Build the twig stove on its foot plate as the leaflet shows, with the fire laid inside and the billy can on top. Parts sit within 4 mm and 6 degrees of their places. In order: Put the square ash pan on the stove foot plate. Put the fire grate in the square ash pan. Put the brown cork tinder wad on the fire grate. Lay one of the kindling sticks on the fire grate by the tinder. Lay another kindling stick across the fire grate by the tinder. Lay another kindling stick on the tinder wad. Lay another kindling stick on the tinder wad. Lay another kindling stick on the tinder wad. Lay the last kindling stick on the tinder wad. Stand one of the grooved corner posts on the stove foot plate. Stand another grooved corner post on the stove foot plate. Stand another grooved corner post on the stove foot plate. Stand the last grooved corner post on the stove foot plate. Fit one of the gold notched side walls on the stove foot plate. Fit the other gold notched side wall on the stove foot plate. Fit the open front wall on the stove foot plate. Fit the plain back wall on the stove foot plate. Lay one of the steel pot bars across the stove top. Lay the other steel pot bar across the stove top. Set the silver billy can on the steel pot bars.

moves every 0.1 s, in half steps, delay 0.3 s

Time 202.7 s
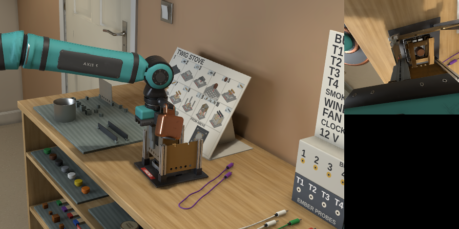C521 R496671632500600500590500544001

R498512499
hold
hold
hold
R498498501
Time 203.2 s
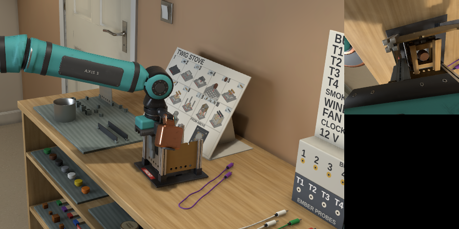C521 R496678632500600500590500544001

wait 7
R498498499500500500515
hold
hold
hold
R496494501500500500508
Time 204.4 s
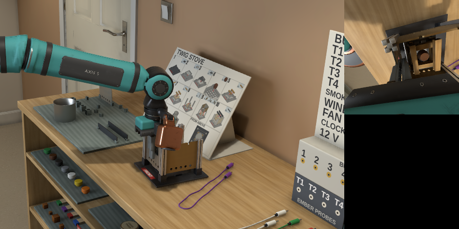C521 R497678631500600500590500544016

R496484501
R498468501
R498446499499500498500
R498430499
R496422499
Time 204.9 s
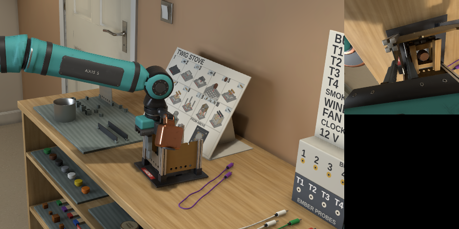C521 R496677632500600500590500544024

R495426504
R492440517
R485454537
R476466565500498500500
R467472590
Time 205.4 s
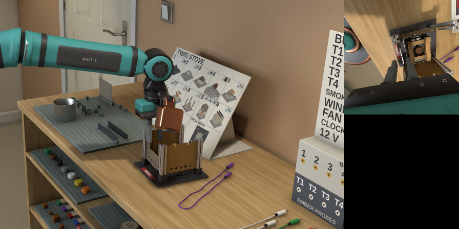C521 R496662632500600500590500544024

R460476611502496499500
R455480624
R453484629
R453488631501498502500
R454492633501496502500
